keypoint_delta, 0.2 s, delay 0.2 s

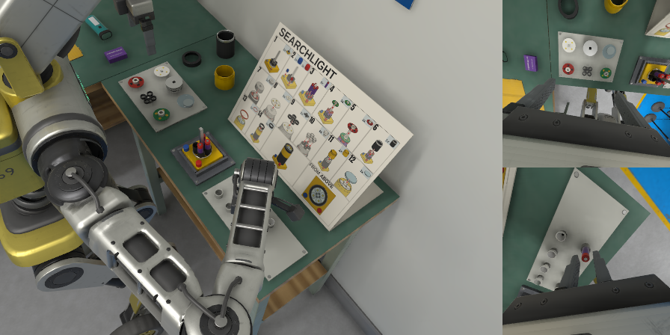R 47 804 386, 0 100 0, -15 0 -99, 26. L -230 643 819, 0 100 0, 50 0 -87, 110. Base. Camera 860, 5 83 56, 100 -6 0

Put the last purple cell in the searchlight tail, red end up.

R500504500500500500500500500 L500500500 B500500500
